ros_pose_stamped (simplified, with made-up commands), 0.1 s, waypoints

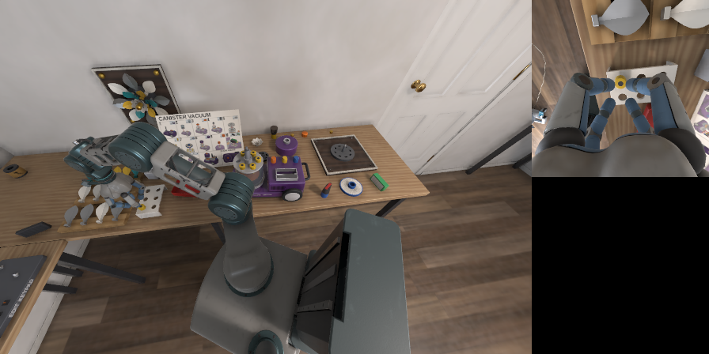R 642 -69 110, 0 0 -100, -36 -93 0, 33, tips 0 -26 157, 26 0 158, 0 26 158, -26 0 158. Base. Head -69 52. Camera -33 93 779, 22 -57 -79, -93 -36 0
pose: {position: {x: 0.6420, y: -0.0686, z: 0.1102}, orientation: {x: -0.983, y: 0.182, z: 0.001, w: 0.001}}
gripper: {position: 0.0325}
thumb: {thumb_x: 0.0000, thumb_y: -0.0257, thumb_z: 0.1572}
index: {index_x: 0.0258, index_y: 0.0000, index_z: 0.1578}
middle: {middle_x: 0.0000, middle_y: 0.0259, middle_z: 0.1577}
ring: {ring_x: -0.0259, ring_y: 0.0000, ring_z: 0.1579}
base: {forward: 0.0000, left: 0.0000, turn_left: 0.000}
head: {pan: -1.204, tilt: 0.907}

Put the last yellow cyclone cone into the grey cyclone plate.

pose: {position: {x: 0.6415, y: -0.0690, z: 0.1067}, orientation: {x: -0.983, y: 0.182, z: 0.000, w: -0.001}}
gripper: {position: 0.0339}
thumb: {thumb_x: 0.0000, thumb_y: -0.0272, thumb_z: 0.1577}
index: {index_x: 0.0272, index_y: 0.0000, index_z: 0.1578}
middle: {middle_x: 0.0000, middle_y: 0.0274, middle_z: 0.1577}
ring: {ring_x: -0.0274, ring_y: 0.0000, ring_z: 0.1579}
base: {forward: 0.0007, left: 0.0000, turn_left: 0.000}
